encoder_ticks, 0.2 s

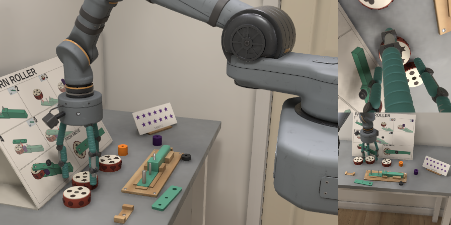R joints 20 -5 60 89 -10 37 46, 609 -158 37, -1 0 -100, -94 -34 1, 78. Torso joints 823. Camera 150 730 519, 25 -91 -32, -96 -27 1
2275,1986,2731,3057,1939,2468,2573,78,823

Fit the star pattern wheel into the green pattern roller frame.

2276,1987,2749,3061,1954,2435,2576,58,823
